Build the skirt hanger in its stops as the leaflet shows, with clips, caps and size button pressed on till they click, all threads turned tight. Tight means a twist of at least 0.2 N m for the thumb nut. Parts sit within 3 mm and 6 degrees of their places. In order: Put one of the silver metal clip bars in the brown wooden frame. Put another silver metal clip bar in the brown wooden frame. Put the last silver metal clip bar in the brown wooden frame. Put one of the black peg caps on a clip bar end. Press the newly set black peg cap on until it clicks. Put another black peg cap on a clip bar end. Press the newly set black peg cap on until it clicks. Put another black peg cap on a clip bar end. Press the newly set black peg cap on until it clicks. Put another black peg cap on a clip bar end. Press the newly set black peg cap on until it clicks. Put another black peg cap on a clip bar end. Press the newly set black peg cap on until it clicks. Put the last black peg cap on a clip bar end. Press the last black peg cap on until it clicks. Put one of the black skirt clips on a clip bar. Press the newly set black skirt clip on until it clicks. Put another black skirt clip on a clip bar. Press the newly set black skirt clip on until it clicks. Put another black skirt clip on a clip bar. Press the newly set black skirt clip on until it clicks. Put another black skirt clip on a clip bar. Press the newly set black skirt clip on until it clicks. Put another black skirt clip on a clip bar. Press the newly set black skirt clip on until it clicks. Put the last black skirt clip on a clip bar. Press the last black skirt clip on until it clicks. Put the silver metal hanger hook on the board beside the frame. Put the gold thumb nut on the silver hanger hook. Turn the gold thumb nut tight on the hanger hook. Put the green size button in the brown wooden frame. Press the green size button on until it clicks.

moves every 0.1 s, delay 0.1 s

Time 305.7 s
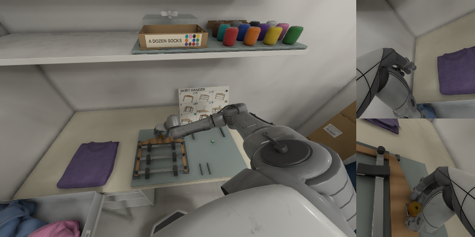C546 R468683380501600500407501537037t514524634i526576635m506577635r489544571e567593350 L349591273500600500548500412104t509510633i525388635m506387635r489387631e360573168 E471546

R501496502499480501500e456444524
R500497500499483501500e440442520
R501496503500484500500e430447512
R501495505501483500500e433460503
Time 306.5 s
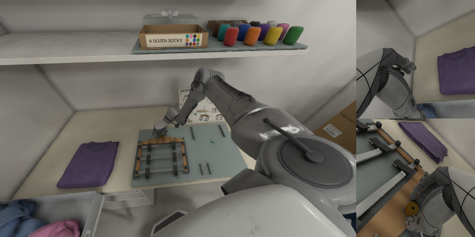C546 R468682381499600501407499463037t514524634i526576635m506577635r489544571e531561360 L349591273500600500548500412104t509510633i525388635m506387635r489387631e361573168 E471546

R503500499499461499500e480541486
R502499499499481499500
hold
hold
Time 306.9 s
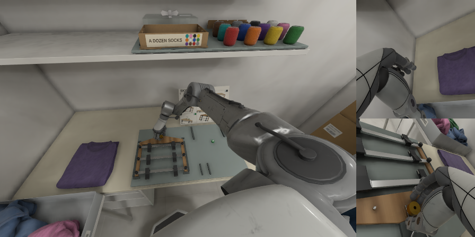C546 R470682381500600500438500421037t514524634i526576635m506577635r489544571e524573356 L349591273500600500548500412104t509510633i525388635m506387635r489387631e361573167 E471546

R501499500
Rt500502500i500498500m501497500
R500499500t501504500i500496500m501495500
R500499500e501508498
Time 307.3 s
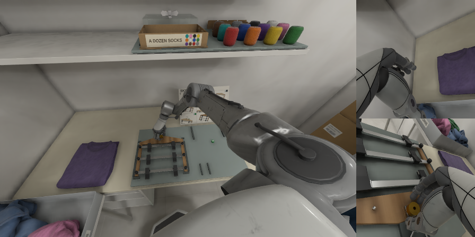C546 R469682381500600500439500421036t514525634i526576635m506577635r489544571e524574356 L349590273500600500548500412104t509510633i525388635m506387635r489387631e360573167 E471546

Rt500503500i500496500m500495500
Rt500502500i500496500m500495500
Rt500502500m500495500
Rt500503500i500496500m500495500
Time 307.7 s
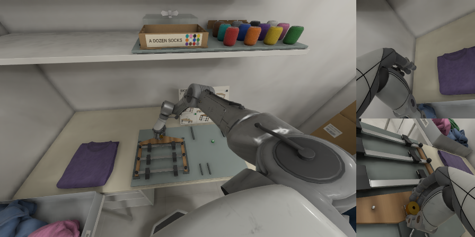C546 R469682381500600500438500421026t515529634i526571635m507570635r489544571e525575355 L349590273500600500548500412104t509510633i525388635m506387635r489387631e360573167 E471546

Ri500496501m499500500
R501499499t500500501i500496500
R501499499500502500500t500503500i499499500m500497499
R502500499500514500500t501511497i499497498m500493498r500500498e518500504
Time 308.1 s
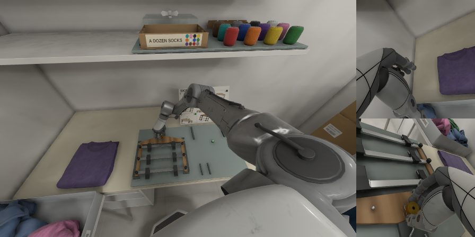C546 R469682381500600500438500421023t515529634i526568636m506568635r489544571e525575356 L349591273500600500548500412104t509510633i525388635m506387635r489387631e360573167 E471546

R502501500500534500500t501511497m500494498r500500497e544497509
R502500500500548501500t501509498m500497499r500500497e558495509
R502498499501553501500t500509498i499496499m500496499r500500497
R501498499501554501500t501511497i499495498m500495498r500500497
